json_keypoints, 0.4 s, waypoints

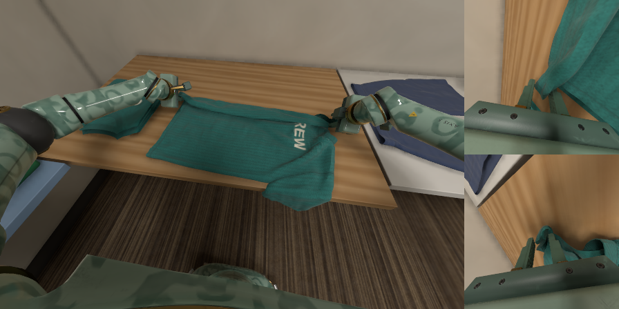R 690 -297 42, 64 0 -77, -76 9 -64, 28. L 754 317 46, 78 -1 -63, -63 -1 -78, 28. Base. Head 9 54. Camera 190 11 446, 58 9 -81, 15 -99 0
{"right": {"points": [613.3, -297.9, 133.8, 708.7, -299.5, 57.1, 671.9, -295.4, 26.4]}, "left": {"points": [660.6, 318.2, 121.5, 739.2, 317.3, 27.8, 769.1, 317.7, 65.1]}, "base": [0.0, 0.0, 0.000], "head": [0.150, 0.948]}

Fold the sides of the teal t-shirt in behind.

{"right": {"points": [613.6, -301.9, 160.1, 709.6, -303.7, 82.4, 663.7, -298.7, 47.2]}, "left": {"points": [659.5, 318.5, 149.8, 728.5, 317.6, 47.4, 767.6, 318.1, 90.1]}, "base": [0.1, 0.0, 0.000]}
